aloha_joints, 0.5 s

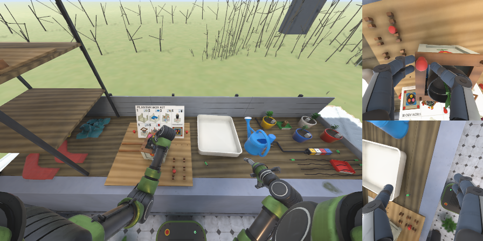R joints 46 -23 142 43 -76 119, 372 -390 254, 37 -18 -91, -91 -29 -31, 124, tips 0 -71 145, 12 70 147, -12 70 147. L joints -18 15 96 -42 -107 -103, 548 144 177, 0 0 -100, 28 96 0, 31, tips 0 25 145, 12 -23 146, -12 -24 146. Torso joints 840. Base. Head 0 46. Camera 114 -1 928, 70 0 -72, 0 -100 0
[-0.313, 0.270, 1.673, -0.738, -1.871, -1.792, 0.25, 0.000, 0.025, 0.145, 0.012, -0.023, 0.146, -0.012, -0.024, 0.146, 0.807, -0.397, 2.480, 0.748, -1.323, 2.070, 0.98, 0.000, -0.071, 0.145, 0.012, 0.070, 0.147, -0.012, 0.070, 0.147, 0.840, 0.000, 0.000, 0.000, -0.001, 0.798]

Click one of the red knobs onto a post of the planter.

[-0.314, 0.271, 1.674, -0.740, -1.873, -1.792, 0.16, 0.000, 0.018, 0.145, 0.012, -0.017, 0.146, -0.012, -0.018, 0.146, 0.807, -0.397, 2.480, 0.748, -1.323, 2.070, 0.98, 0.000, -0.071, 0.145, 0.012, 0.070, 0.147, -0.012, 0.070, 0.147, 0.840, 0.000, 0.000, 0.000, 0.000, 0.798]
